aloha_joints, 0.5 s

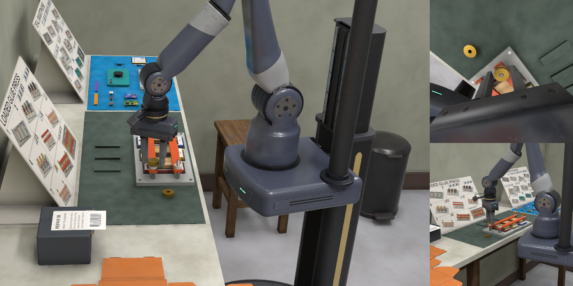R joints 4 25 113 0 43 123, 388 -23 66, -1 0 -100, 80 -60 0, 36. Torso joints 513. Base. Camera 871 1488 900, -36 -82 -44, -93 36 7
[0.068, 0.435, 1.971, -0.006, 0.742, 2.150, 0.33, 0.513, 0.000, 0.000, 0.000]

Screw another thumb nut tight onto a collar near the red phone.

[0.073, 0.434, 1.972, 0.003, 0.740, 0.980, 0.33, 0.513, 0.000, 0.000, 0.000]
